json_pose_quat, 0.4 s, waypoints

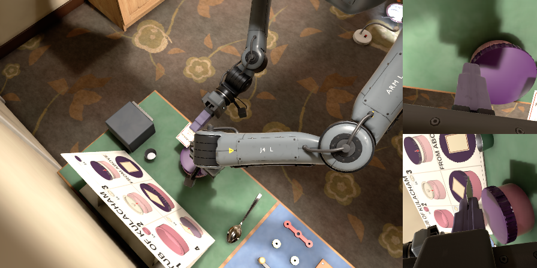R 373 -67 103, 96 0 -27, -27 0 -96, 0. L 446 53 95, 0 -1 -100, 0 -100 1, 0. Base. Camera 700 254 1109, -30 -27 -92, -70 72 2
{"right": {"position": [0.373, -0.067, 0.103], "rotation": [0.428, -0.564, 0.563, -0.426], "gripper": 0.000}, "left": {"position": [0.446, 0.053, 0.095], "rotation": [0.003, 1.000, -0.002, -0.002], "gripper": 0.000}, "base": [0.000, 0.000, 0.000]}

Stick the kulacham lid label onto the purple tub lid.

{"right": {"position": [0.395, -0.009, 0.088], "rotation": [0.418, -0.572, 0.571, -0.416]}, "left": {"position": [0.446, 0.052, 0.094], "rotation": [0.003, 1.000, -0.003, -0.002]}}
